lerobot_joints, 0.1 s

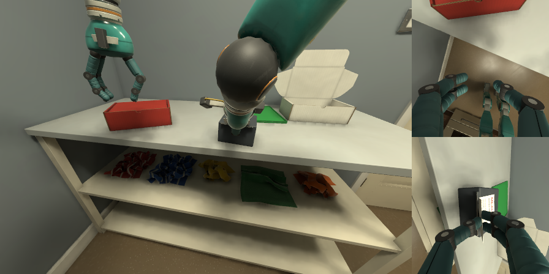R joints 119 26 -130 104 -137 65 -37, 572 -90 918, 80 -18 -58, 56 -14 82, 0, tips 0 -4 143, 12 7 146, -12 8 146. L joints 120 47 -123 74 -57 69 -46, 564 220 992, 2 11 -99, 15 -98 -11, 45, tips 0 32 145, 12 -30 146, -12 -30 146. Torso joints 481. Base. Head 0 28. Camera 200 0 1063, 88 0 -47, 0 -100 0
{"right_j1.pos": 118.8, "right_j2.pos": 25.7, "right_j3.pos": -130.2, "right_j4.pos": 104.2, "right_j5.pos": -136.8, "right_j6.pos": 64.5, "right_j7.pos": -36.8, "right_grip.pos": 0, "right_thumb_x.pos": 0.0, "right_thumb_y.pos": -4.1, "right_thumb_z.pos": 143.0, "right_index_x.pos": 11.5, "right_index_y.pos": 7.2, "right_index_z.pos": 146.2, "right_middle_x.pos": -11.5, "right_middle_y.pos": 8.1, "right_middle_z.pos": 145.6, "left_j1.pos": 120.0, "left_j2.pos": 47.2, "left_j3.pos": -122.6, "left_j4.pos": 73.9, "left_j5.pos": -57.2, "left_j6.pos": 68.6, "left_j7.pos": -45.9, "left_grip.pos": 35, "left_thumb_x.pos": 0.0, "left_thumb_y.pos": 31.6, "left_thumb_z.pos": 145.4, "left_index_x.pos": 11.5, "left_index_y.pos": -30.1, "left_index_z.pos": 146.5, "left_middle_x.pos": -11.5, "left_middle_y.pos": -30.2, "left_middle_z.pos": 146.5, "t1.pos": 480.7, "forward.pos": 0.0, "left.pos": 0.0, "turn_left.pos": 0.0, "pan.pos": 0.0, "tilt.pos": 28.1}

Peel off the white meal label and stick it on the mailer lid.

{"right_j1.pos": 120.8, "right_j2.pos": 26.9, "right_j3.pos": -129.6, "right_j4.pos": 105.8, "right_j5.pos": -135.3, "right_j6.pos": 64.5, "right_j7.pos": -38.0, "right_grip.pos": 0, "right_thumb_x.pos": 0.0, "right_thumb_y.pos": 9.2, "right_thumb_z.pos": 136.0, "right_index_x.pos": 11.5, "right_index_y.pos": -8.0, "right_index_z.pos": 138.6, "right_middle_x.pos": -11.5, "right_middle_y.pos": -5.0, "right_middle_z.pos": 139.6, "left_j1.pos": 119.9, "left_j2.pos": 47.1, "left_j3.pos": -122.5, "left_j4.pos": 73.7, "left_j5.pos": -57.2, "left_j6.pos": 68.6, "left_j7.pos": -46.0, "left_grip.pos": 35, "left_thumb_x.pos": 0.0, "left_thumb_y.pos": 31.6, "left_thumb_z.pos": 145.8, "left_index_x.pos": 11.5, "left_index_y.pos": -30.2, "left_index_z.pos": 146.4, "left_middle_x.pos": -11.5, "left_middle_y.pos": -30.3, "left_middle_z.pos": 146.4, "t1.pos": 480.8, "forward.pos": 0.0, "left.pos": 0.0, "turn_left.pos": 0.0, "pan.pos": -0.1, "tilt.pos": 28.1}
